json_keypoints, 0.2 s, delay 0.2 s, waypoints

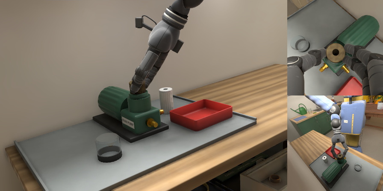R 781 78 160, 53 22 -82, 40 -92 1, 37, tips 0 -30 177, 15 29 179, -15 28 179. Base. Camera 284 685 350, 60 -75 -28, -80 -60 -11
{"arm": {"points": [717.6, 51.6, 258.1, 769.6, 104.3, 159.6, 792.0, 52.4, 159.9], "thumb": [0.0, -30.3, 177.1], "index": [15.2, 29.3, 178.9], "middle": [-15.2, 28.3, 178.8]}, "base": [0.0, 0.0, 0.000]}

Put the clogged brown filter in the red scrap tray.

{"arm": {"points": [717.1, 52.6, 288.5, 772.7, 97.3, 189.9, 788.7, 60.0, 190.3], "thumb": [0.0, -20.0, 174.0], "index": [15.2, 19.4, 176.3], "middle": [-15.2, 20.2, 176.2]}, "base": [0.1, 0.1, 0.001]}
